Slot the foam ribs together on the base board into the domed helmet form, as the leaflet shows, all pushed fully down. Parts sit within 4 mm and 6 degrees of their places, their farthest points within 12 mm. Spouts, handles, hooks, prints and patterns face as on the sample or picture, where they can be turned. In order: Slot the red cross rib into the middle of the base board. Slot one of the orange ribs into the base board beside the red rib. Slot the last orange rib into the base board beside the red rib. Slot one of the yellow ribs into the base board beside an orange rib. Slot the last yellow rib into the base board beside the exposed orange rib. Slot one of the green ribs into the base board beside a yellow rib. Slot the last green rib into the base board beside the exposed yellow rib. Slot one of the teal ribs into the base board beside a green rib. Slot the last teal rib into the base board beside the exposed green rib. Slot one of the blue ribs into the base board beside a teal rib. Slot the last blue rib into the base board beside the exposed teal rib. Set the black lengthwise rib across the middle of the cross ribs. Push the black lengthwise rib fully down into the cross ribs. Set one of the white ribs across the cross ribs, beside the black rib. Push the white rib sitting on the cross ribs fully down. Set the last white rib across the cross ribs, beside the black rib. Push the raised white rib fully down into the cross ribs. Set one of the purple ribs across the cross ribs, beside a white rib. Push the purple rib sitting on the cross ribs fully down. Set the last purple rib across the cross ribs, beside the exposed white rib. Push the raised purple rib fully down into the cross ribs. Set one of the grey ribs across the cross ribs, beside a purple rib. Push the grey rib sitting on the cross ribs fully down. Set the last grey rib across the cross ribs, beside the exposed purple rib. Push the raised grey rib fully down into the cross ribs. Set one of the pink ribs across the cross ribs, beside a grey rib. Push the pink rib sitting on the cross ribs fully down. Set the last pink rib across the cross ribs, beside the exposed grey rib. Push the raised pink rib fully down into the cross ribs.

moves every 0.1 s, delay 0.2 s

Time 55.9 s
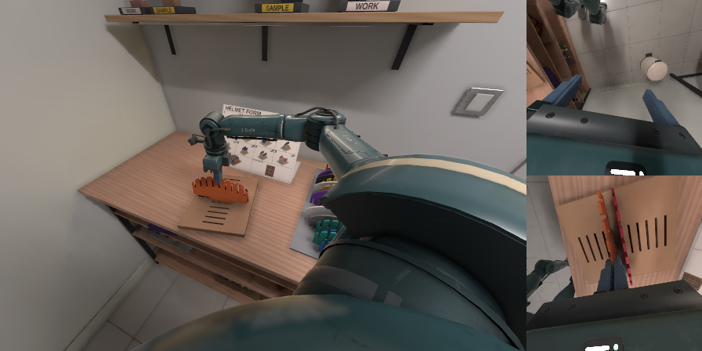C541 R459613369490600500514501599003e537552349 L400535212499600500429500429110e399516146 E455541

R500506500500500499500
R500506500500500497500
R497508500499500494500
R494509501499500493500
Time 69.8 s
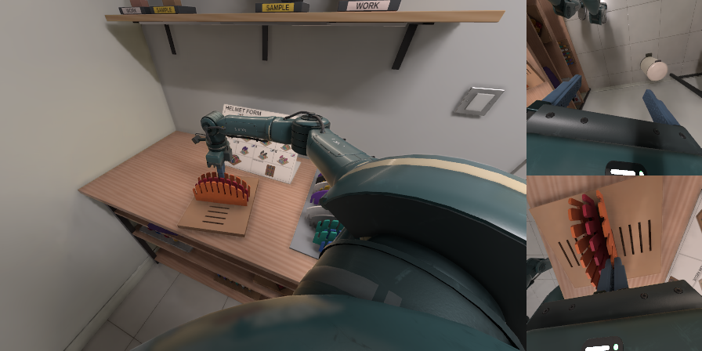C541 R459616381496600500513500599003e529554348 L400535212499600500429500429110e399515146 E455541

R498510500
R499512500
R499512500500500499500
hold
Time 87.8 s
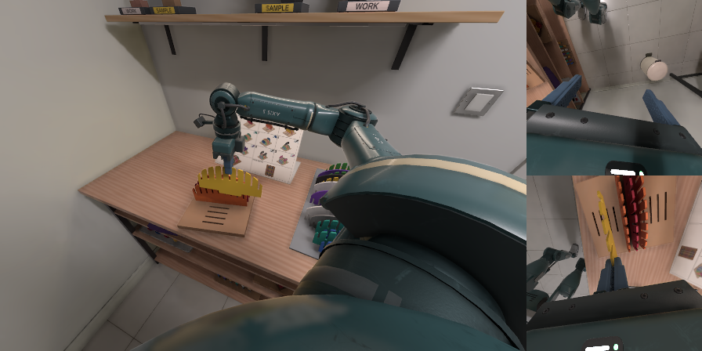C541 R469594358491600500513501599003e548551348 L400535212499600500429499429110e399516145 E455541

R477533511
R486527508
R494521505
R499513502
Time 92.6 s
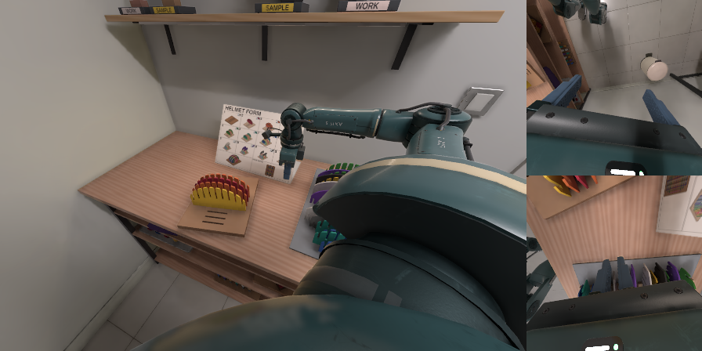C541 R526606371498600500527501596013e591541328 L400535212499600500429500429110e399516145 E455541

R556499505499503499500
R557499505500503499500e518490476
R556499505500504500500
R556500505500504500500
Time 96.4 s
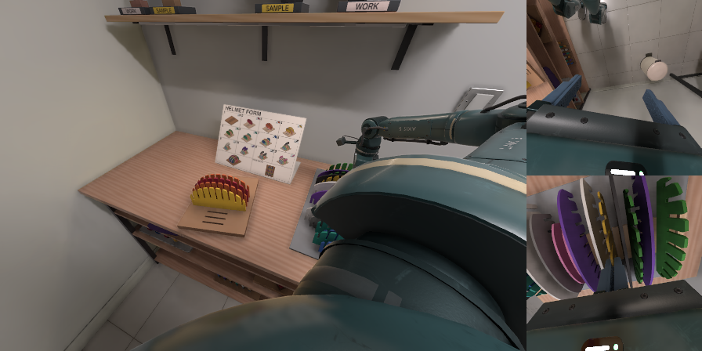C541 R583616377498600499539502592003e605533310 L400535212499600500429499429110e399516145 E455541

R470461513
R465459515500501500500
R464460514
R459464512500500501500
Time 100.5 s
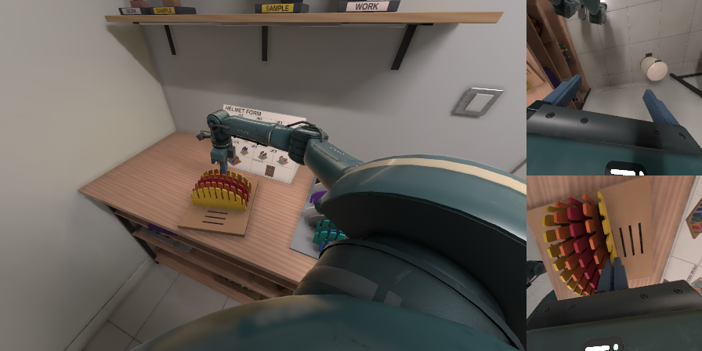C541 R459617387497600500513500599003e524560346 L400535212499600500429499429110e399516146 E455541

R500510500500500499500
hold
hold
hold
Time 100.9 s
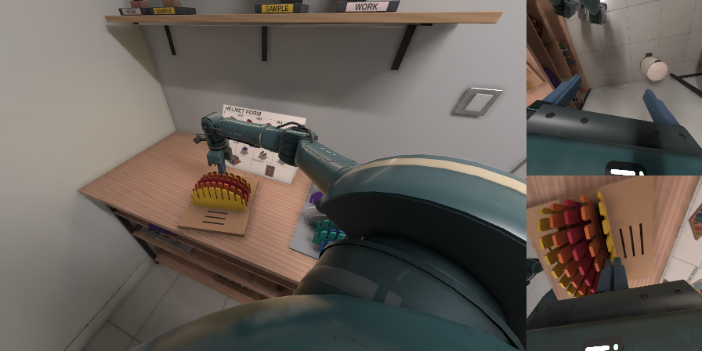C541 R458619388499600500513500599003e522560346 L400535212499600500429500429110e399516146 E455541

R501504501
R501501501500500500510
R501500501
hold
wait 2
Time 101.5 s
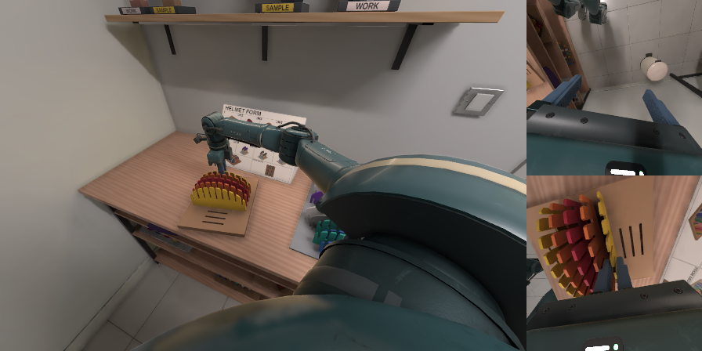C541 R459619387499600500513500599013e522560345 L400535212499600500429499429110e399516145 E455541

hold
R500492500
R500483500
R505473500
R514468500
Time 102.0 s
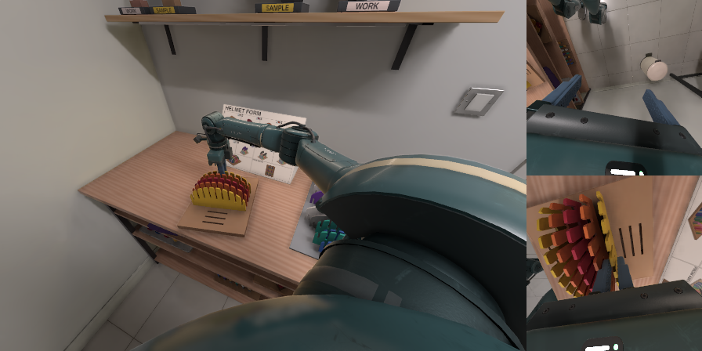C541 R459617387499600500513500599013e523559346 L400535212499600500429499429110e399516145 E455541

R532477500500502500500
R547490499499503500500
R556498499499503500500
R556500500499503500500
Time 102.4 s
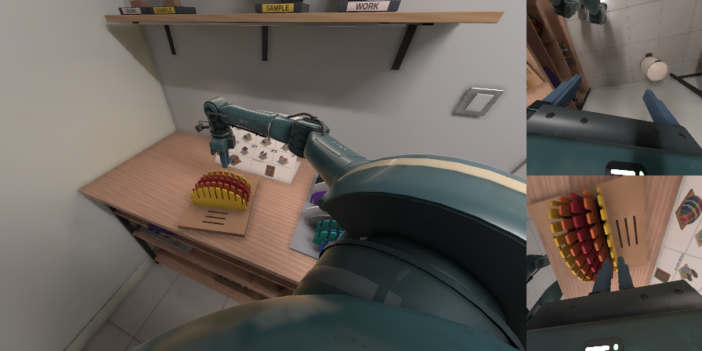C541 R468606388499600501515500599013e537556348 L400535212499600500429500429110e399516145 E455541

R556500500500503500500
R555499499500503500500
R557499499500504500500
R557499500499504500500
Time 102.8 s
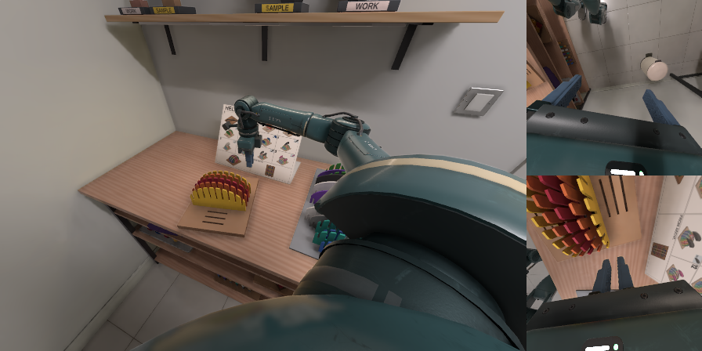C541 R492606387498600500519500598013e559554345 L400535212499600500429500429110e399516145 E455541

R557499500499503500500
R556499501500503500500
R557500502500503499500
R557500504499503499500
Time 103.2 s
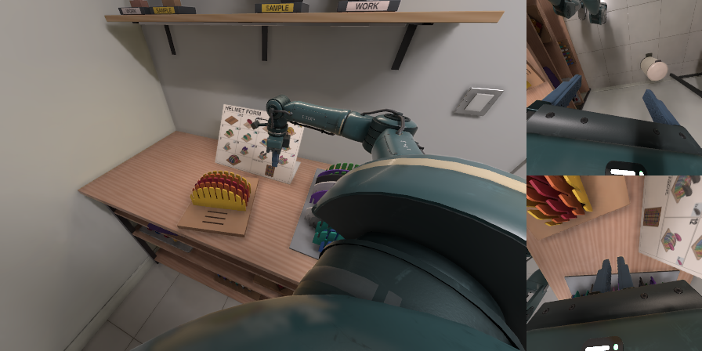C541 R516606387498600500524501597013e577549338 L400535212499600500429500429110e399516145 E455541

R556500506499503500500
R557500507500504500500
R555499509500504500500
R555499510500503500500
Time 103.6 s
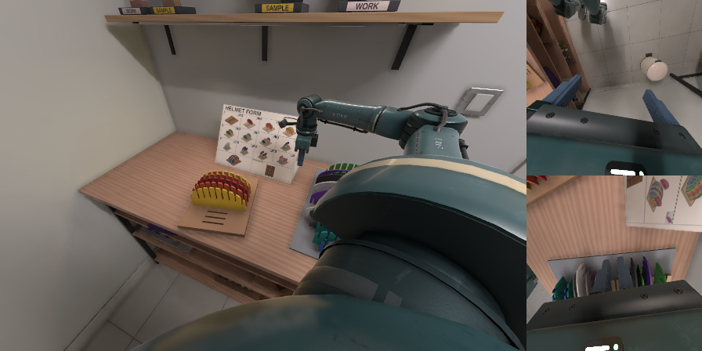C541 R540606390498600499529501596013e589542330 L400535212499600500429500429110e399516145 E455541

R555500512500503499500
R555501513500503499500
R554501513500503500500
R555501514500503500500
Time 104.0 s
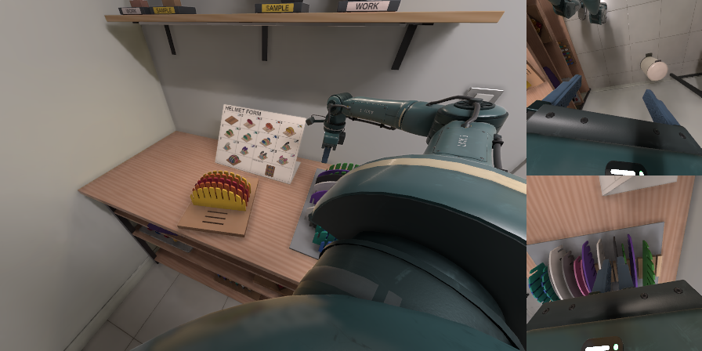C541 R564606395498600499533501594013e593539326 L400535212499600500429500429110e399516145 E455541

R552501513500503500500
R548503512500503499500
R534510508500502499500
R520516505
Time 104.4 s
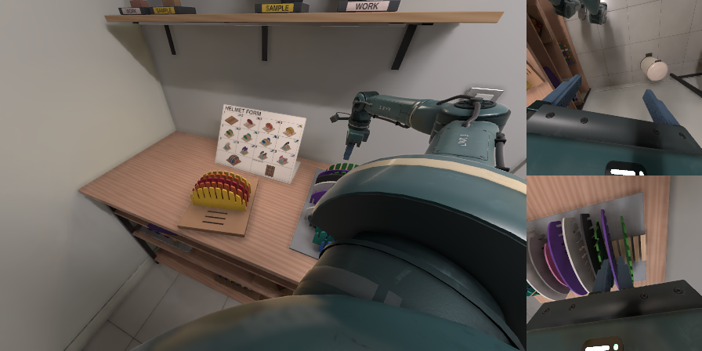C541 R586607401498600499538502593013e592540327 L400535212499600500429500429110e399516145 E455541

R509513503
R503507501
R500504500
hold
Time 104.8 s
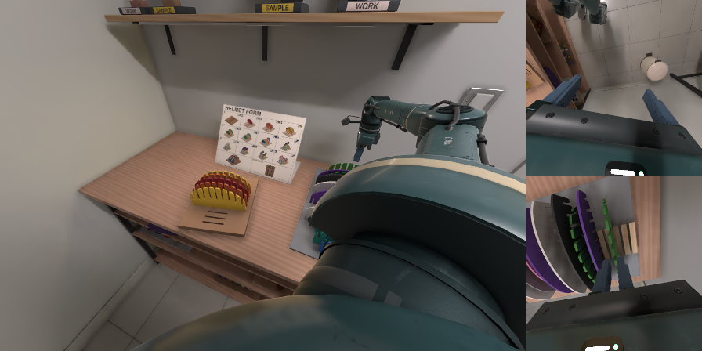C541 R594612403498600499539501592013e590543329 L400535212499600500429500429110e399516145 E455541

hold
hold
R500504499
R500508499
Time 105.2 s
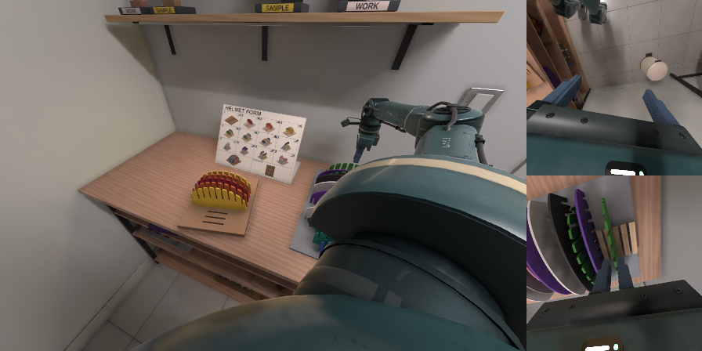C541 R594613403498600499539501592013e590543329 L400535212499600500429499429110e399516145 E455541

R500510499
R500511500
R500513500
R500513500
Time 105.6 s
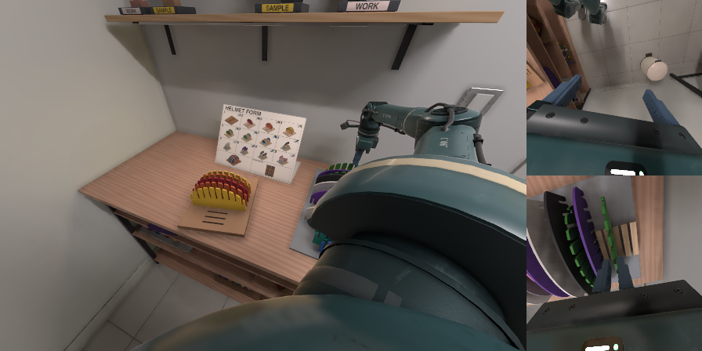C541 R594617403498600499539501592013e589544330 L400535212499600500429499429110e399516145 E455541

R500510500
R500506500
R500503500
hold
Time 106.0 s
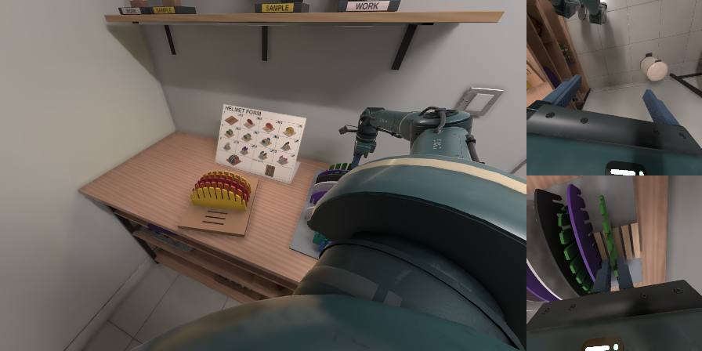C541 R594621402498600499539501592013e588545331 L400535212499600500429499429110e399516145 E455541

hold
R500500500500500500487
hold
hold
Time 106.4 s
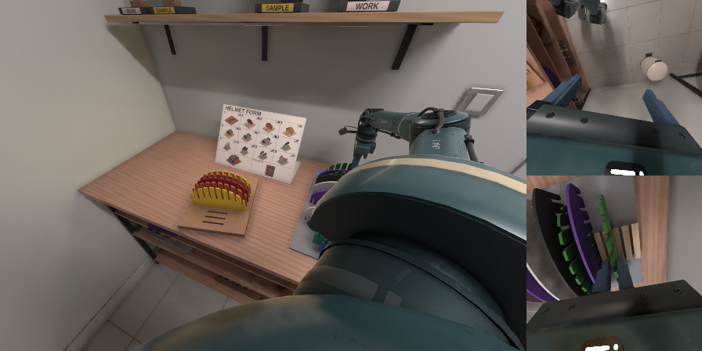C541 R594622403498600499539501592011e588545331 L400535212499600500429499429110e399516145 E455541

hold
hold
hold
R500494500
R499485500
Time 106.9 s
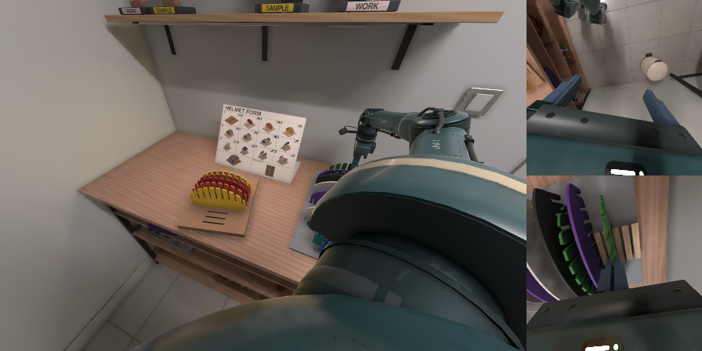C541 R594622403498600499539501592003e588545331 L400535212499600500429499429110e399516145 E455541

R497475501
R493468502
R486461505
R480457508
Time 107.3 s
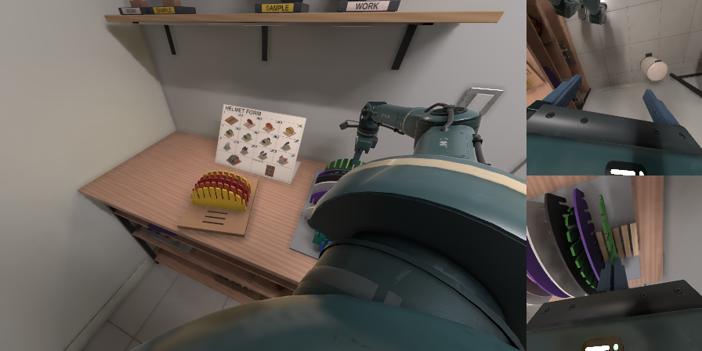C541 R593612403498600499539501592003e590543329 L400535212499600500429499429110e399516145 E455541

R475454509
R472456507499500500500
R465463501499499501500
R457473494500498501500
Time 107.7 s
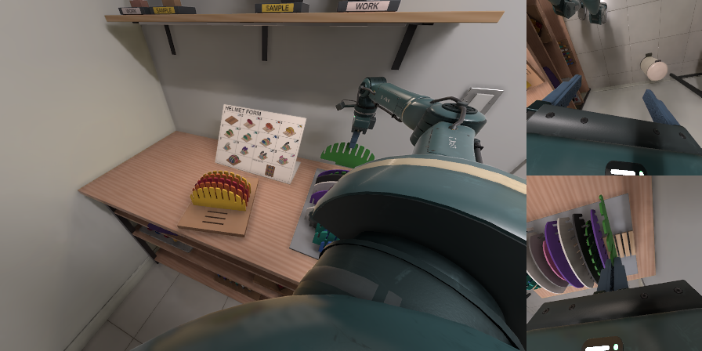C541 R581590406498600499539501592003e587542331 L400535212499600500429499429110e399516145 E455541

R453486486500497501500
R451495481500496502500
R449500479500496502500
R448502480500496502500
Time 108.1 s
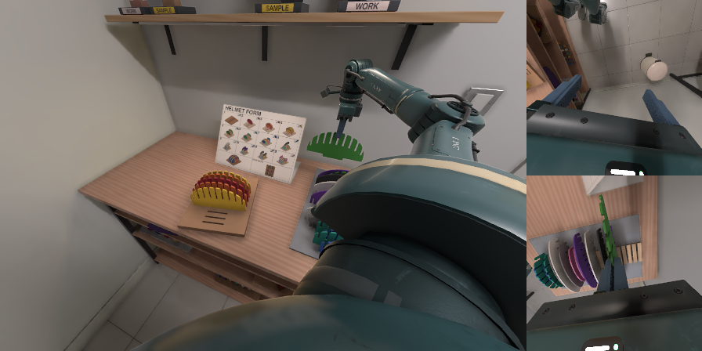C541 R564585401498600500535501594003e589541330 L400535212499600500429499429110e399516145 E455541

R447502482500496502500
R446501484500495502500
R446501486500495502500
R446501489500496502500e482505514 Le500500500
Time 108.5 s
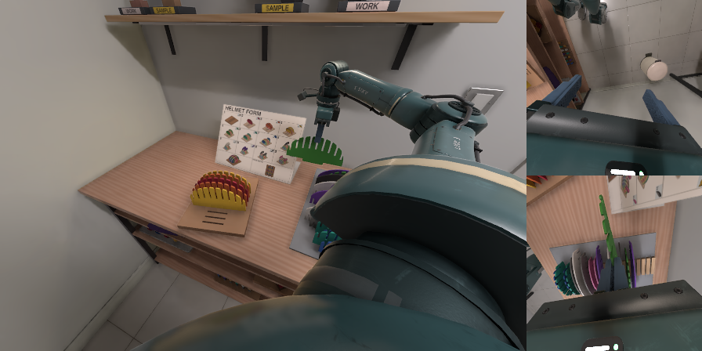C541 R539585392495600500528501596003e587542331 L400535212499600500429499429110e399516145 E455541

R446501491500496502500
R445500492501496502500
R445502493501496502500
R445500495501495502500
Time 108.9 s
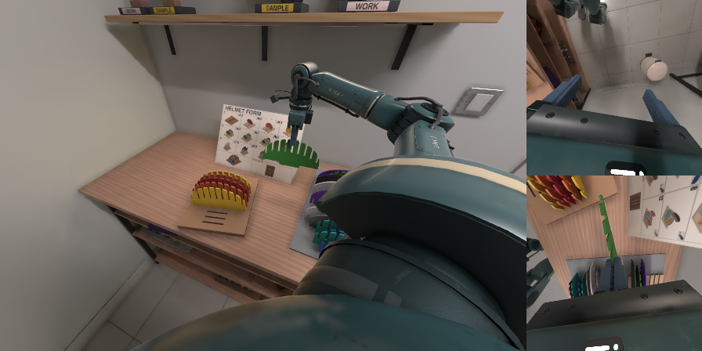C541 R519585388494600500523501597003e578545338 L400535212499600500429499429110e399516145 E455541

R445500495500495502500
R446502495500496501500
R446506497501496501500
R449511500501497501500
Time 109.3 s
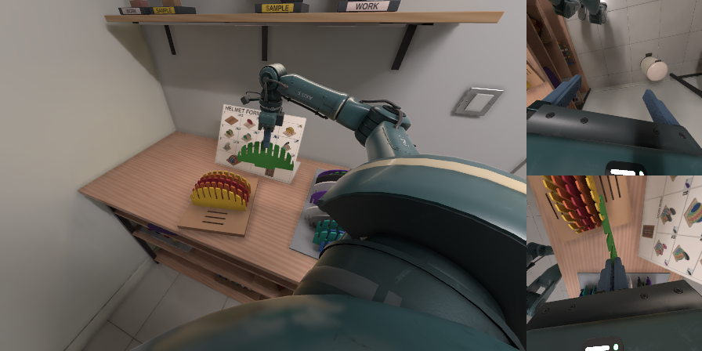C541 R496585386491600500516501599003e562549345 L400535212499600500429499429110e399516145 E455541

R453521505
R458530510500499501500
R463537513
R467539514
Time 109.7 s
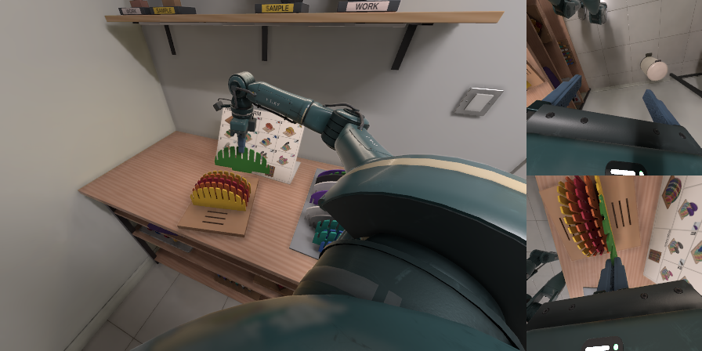C541 R475593387490600500513501599003e544552348 L400535212499600500429499429110e399516145 E455541

R473536512501500500500
R480532509
R489526506
R496519504
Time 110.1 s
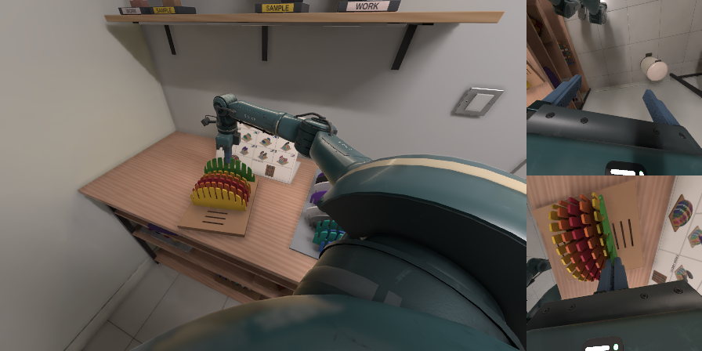C541 R463608392490600500513501599003e530557347 L400535212499600500429499429110e399516145 E455541

R499511502
R500506500
hold
R500501500
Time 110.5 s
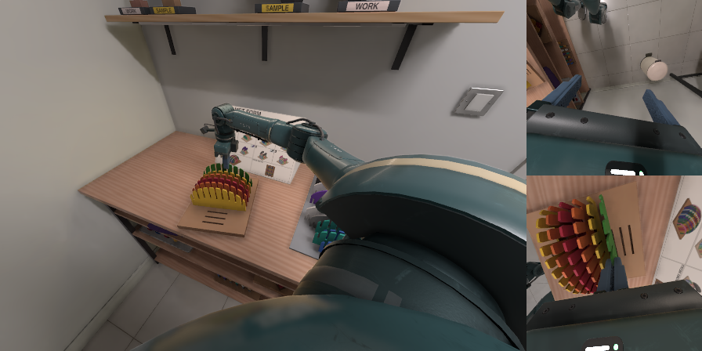C541 R461614393490599501513501599003e527559347 L400535212499600500429499429110e399516145 E455541

hold
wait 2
R499503500
R498507501
R499509501
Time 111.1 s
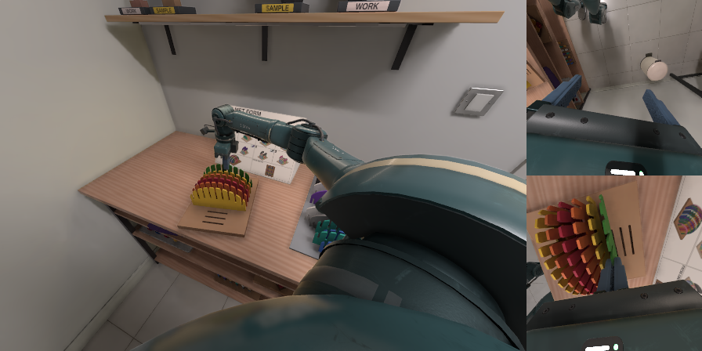C541 R461614393490599501513501599003e527559347 L400535212499600500429500429110e399516145 E455541

R500507501
R501506500500500498500
R501507500500500496500
R498509501499500494500
